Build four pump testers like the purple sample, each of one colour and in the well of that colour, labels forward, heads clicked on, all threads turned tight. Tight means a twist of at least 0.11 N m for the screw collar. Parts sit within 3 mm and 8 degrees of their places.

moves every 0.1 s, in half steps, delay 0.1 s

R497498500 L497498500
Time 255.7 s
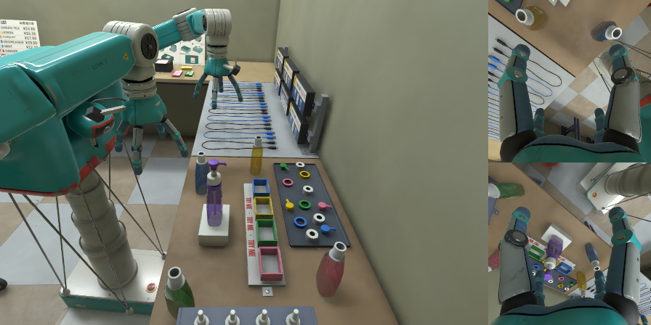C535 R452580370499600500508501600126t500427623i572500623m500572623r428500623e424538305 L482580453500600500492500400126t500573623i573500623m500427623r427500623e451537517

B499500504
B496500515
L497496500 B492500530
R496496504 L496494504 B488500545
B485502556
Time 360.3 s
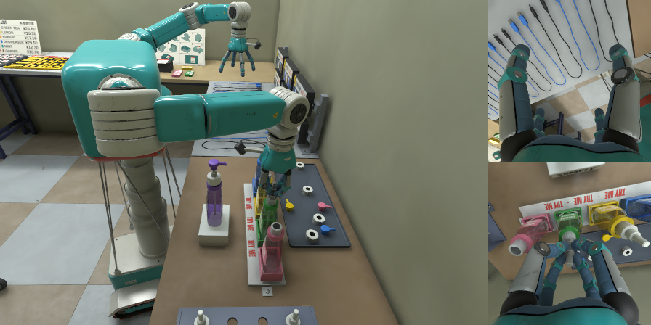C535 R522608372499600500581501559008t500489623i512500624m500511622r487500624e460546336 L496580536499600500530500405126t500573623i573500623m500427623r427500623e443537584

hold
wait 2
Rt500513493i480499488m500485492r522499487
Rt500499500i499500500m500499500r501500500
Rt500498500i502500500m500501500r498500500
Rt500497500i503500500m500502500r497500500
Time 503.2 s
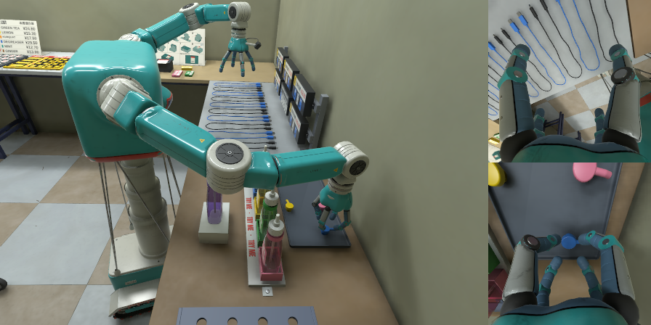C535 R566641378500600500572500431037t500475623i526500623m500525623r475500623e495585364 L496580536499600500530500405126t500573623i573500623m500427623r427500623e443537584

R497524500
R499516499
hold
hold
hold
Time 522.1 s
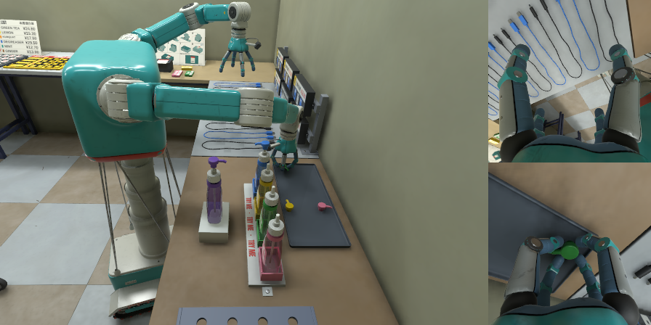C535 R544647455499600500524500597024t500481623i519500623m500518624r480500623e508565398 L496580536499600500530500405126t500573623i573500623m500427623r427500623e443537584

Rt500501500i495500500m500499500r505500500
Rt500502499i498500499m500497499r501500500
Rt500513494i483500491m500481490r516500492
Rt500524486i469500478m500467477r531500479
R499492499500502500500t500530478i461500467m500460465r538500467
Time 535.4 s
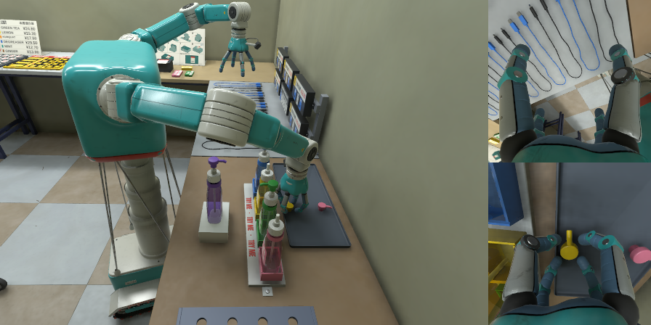C535 R542647400499600501579501439033t500477623i524500623m500524623r476500623e494555361 L496580536499600500530500405126t500573623i573500623m500427623r427500623e443537584

Rt500506500i495500500m500495500r505500500
Rt500506500i495500500m500495500r505500500
Rt500506500i495500500m500495500r505500500
Rt500501500i495500500m500499500r505500500
Rt500507496i491500496m500490495r508500496
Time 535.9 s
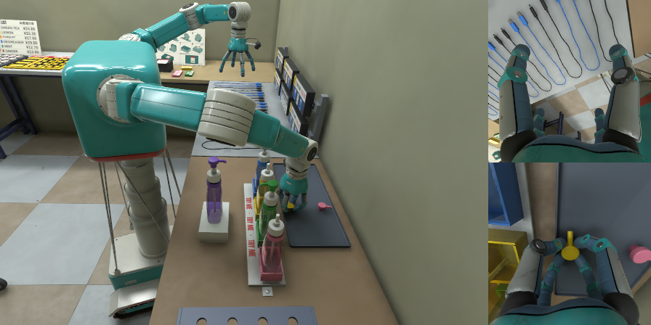C535 R542647400499600501579501439022t500484624i518500624m500520624r482500624e494555361 L496580536499600500530500405126t500573623i573500623m500427623r427500623e443537584

Rt500519489i476500485m500474484r524500485
Rt500528480i464500471m500463471r536500471
R499482501497496500500t500529478i462500467m500461468r538500468
R499456501497490500500i463500468r537500469
R500424500500472500500e484464488
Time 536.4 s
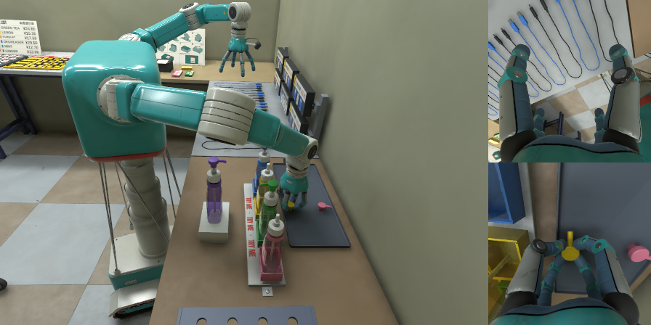C535 R542643400499600500581501442018t500486623i516500622m500518622r484500622e493553361 L496580536499600500530500405126t500573623i573500623m500427623r427500623e443537584

R497398497501448501500i463500469e477456483
R496384498500432500500e475460482
R497382500500426500500e477462486
R496382498500426500500
R490384498500426500500
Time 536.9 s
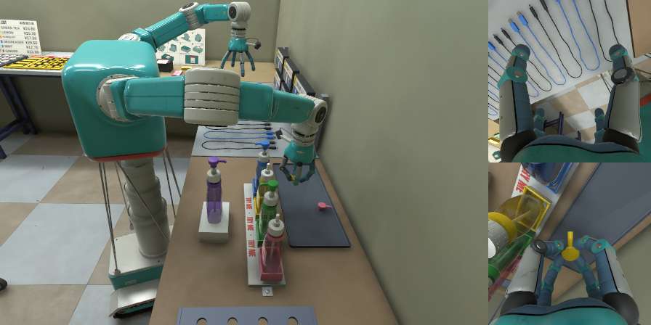C535 R542613400499600500600501499018t500486623i516500622m500518622r484500622e487542356 L496580536499600500530500405126t500573623i573500623m500427623r427500623e443537584

R480394496499432501500
R469416493499442501500
R448438488500444500500
R420454481500438500500
R416468479500442500500
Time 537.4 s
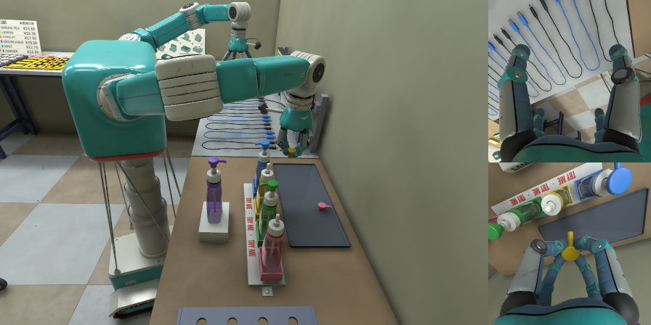C535 R530592397500600500583500556018t500486623i516500622m500518622r484500622e476538348 L496580536499600500530500405126t500573623i573500623m500427623r427500623e443537584

R434480484501458501500
R459490491500474503500
hold
R496498498500498500500
R499498499500500500500
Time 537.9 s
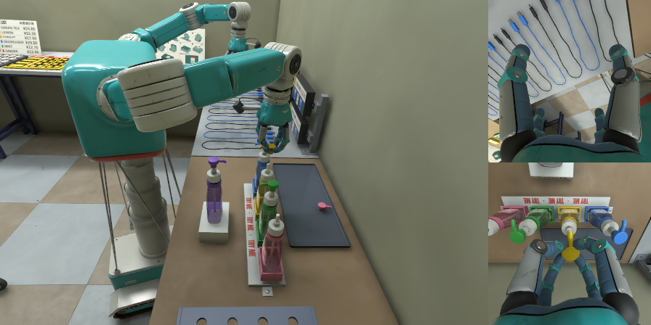C535 R520590395499600500569501573018t500486623i516500622m500518622r484500622e470538344 L496580536499600500530500405126t500573623i573500623m500427623r427500623e443537584

hold
R499510499t500531474i459500460m500457460r541500461
R497530497t500532473i459500458m500457458r541500459
R497538497i458500458
R497532497
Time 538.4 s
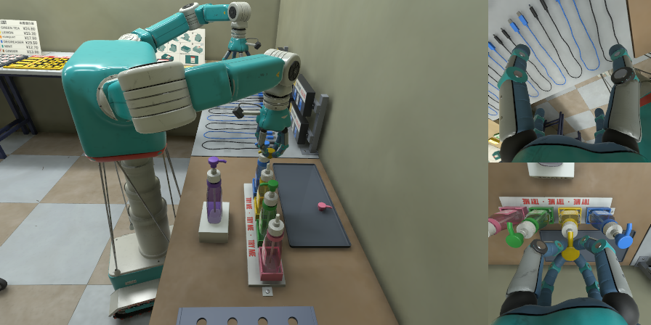C535 R520596394499600500569501573018t500487622i515500622m500518622r484500622e470539343 L496580536499600500530500405126t500573623i573500623m500427623r427500623e443537584

R497524500t500532473
R497522500
R500520500
R499524499
R499528499
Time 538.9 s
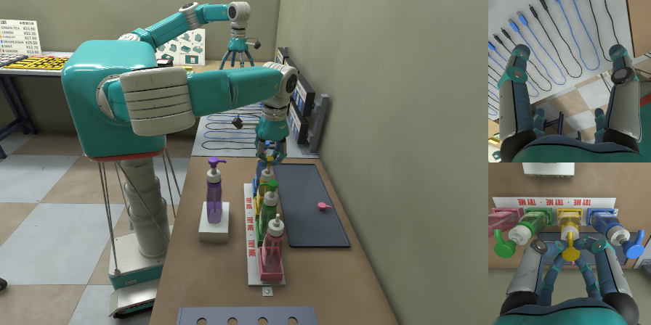C535 R520600395500600500569500573018t500487622i515500622m500518622r484500621e470540343 L496580537500600500530500405126t500573623i573500623m500427623r427500623e443537584

R499534499
R499536499
hold
R497522497
R500512497
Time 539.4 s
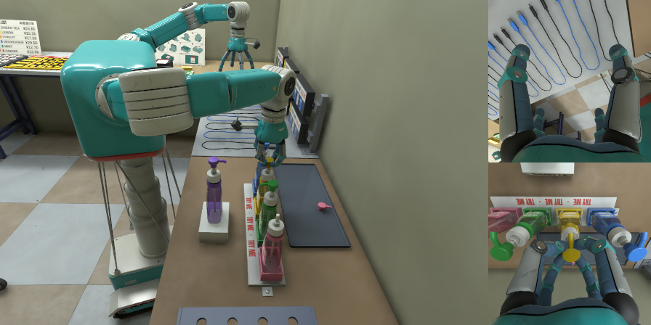C535 R520601395500600500569499573018t500488621i515500622m500519622r484500621e470541343 L496580537500600500530500405126t500573623i573500623m500427623r427500623e443537584

R499500499
R499492499
R499486499e497488503
R499482501e499492501
R499486501e500498500
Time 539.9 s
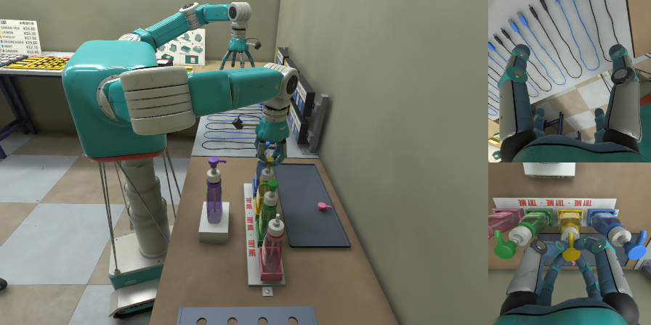C535 R520599395499600500569500573018t500488621i515500622m500519622r485500621e470540343 L496580536499600500530500405126t500573623i573500623m500427623r427500623e443537584

R499494499e500498500
hold
hold
hold
R499506499
R499514499
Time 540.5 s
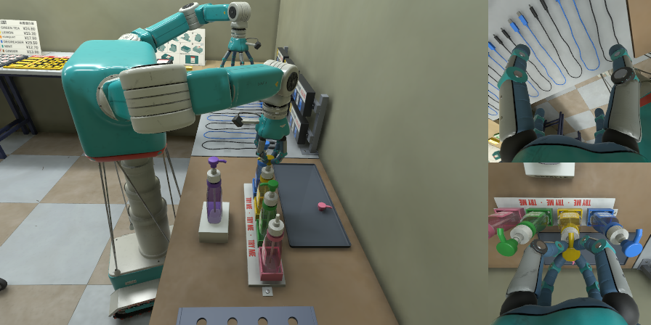C535 R520599394499600500569501573018t500488621i515500622m500519622r485500621e470540343 L496580536499600500530500405126t500573623i573500623m500427623r427500623e443537584

R497518500
R499520501
R497524500
R499530499
hold
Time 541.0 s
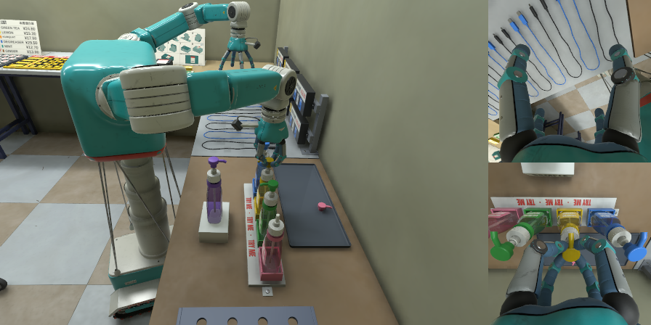C535 R520601395500600500569500573018t500488621i515500622m500519622r484500621e470540343 L495580537500600500530500405126t500573623i573500623m500427623r427500623e443537584

hold
R497518497
R497506497
R499496499
R499488499
R499484499
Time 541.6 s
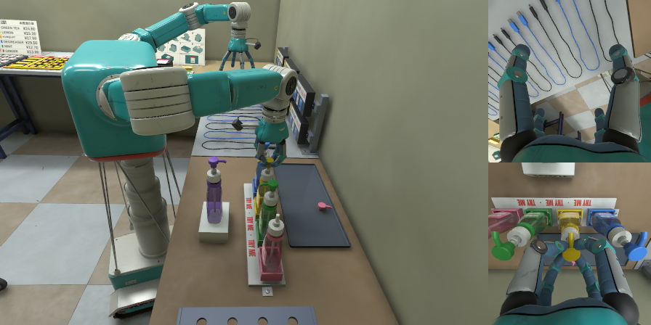C535 R520601394499600500569501573018t500488621i515500622m500519622r485500621e470540343 L496580536499600500530500405126t500573623i573500623m500427623r427500623e443537584

R497484500
hold
R500494500
hold
hold
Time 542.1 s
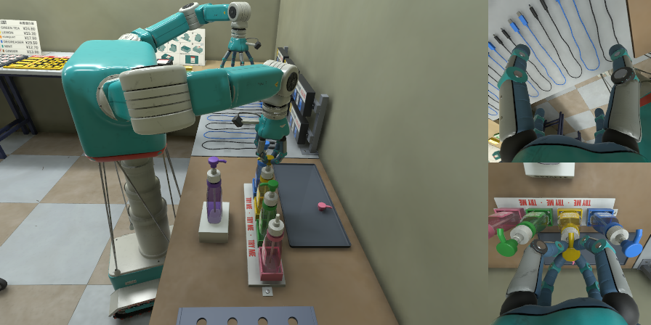C535 R520599395499600500569501573018t500488621i515500622m500519622r485500621e470540343 L496580536499600500530500405126t500573623i573500623m500427623r427500623e443537584

R497480500t500530475i459500461m500456460r540500462
R497462500t500529476i460500463m500457462r539500464
R496456498t500528478i461500465m500458464r538500466
R494460497i462500466m500459465r538500467
R497474497t500527479i462500467r537500468
